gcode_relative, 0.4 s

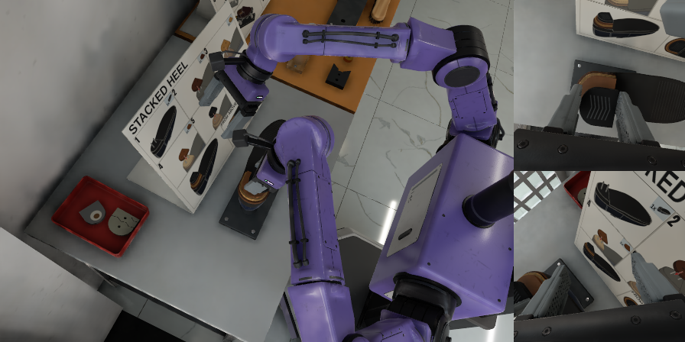R 597 58 233, 27 48 -84, 87 -49 0, 80. L 464 122 197, 27 1 -96, 6 -100 0, 45. Base. Camera 394 469 940, 9 -43 -90, -88 -45 13

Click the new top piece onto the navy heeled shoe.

T1 G91 G1 X0.3 Y0.1 Z-0.3
T2 G91 G1 X5.2 Y0.3 Z-10.9 A0.3 B-0.2 C-0.4 S35.6
